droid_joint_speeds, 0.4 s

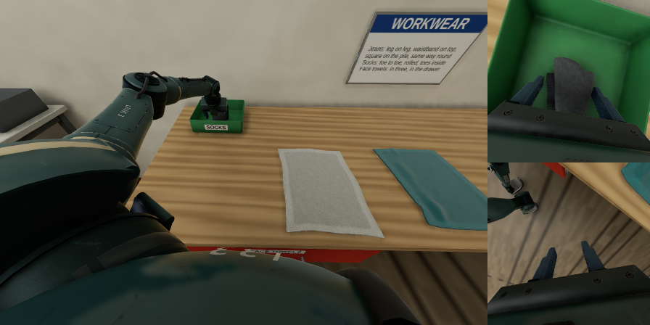R joints 102 77 -94 115 95 -96 -39, 384 -357 972, 0 0 -100, 98 -22 1, 48. L joints 91 48 -118 40 96 -49 30, 632 584 868, 38 29 -88, 56 -83 -3, 92. Torso joints 355. Base. Head 35 45. Camera 96 47 1285, 58 40 -71, 57 -82 0

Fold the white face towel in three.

[0.00, 0.00, 0.00, 0.00, 0.00, -0.01, 0.00, 0.56, 0.53, 0.24, -0.20, 0.56, -0.18, -0.26, 0.25, 0.16, -0.003, 0.000, 0.000, 0.000, 0.00, 0.00]
